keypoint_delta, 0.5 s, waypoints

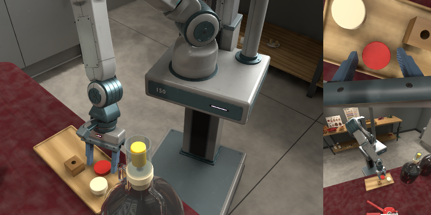R -166 727 600, -11 96 -26, -93 -1 37, 66. Camera 754, 0 65 76, 100 0 0

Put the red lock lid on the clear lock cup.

R500505500501500499501499500
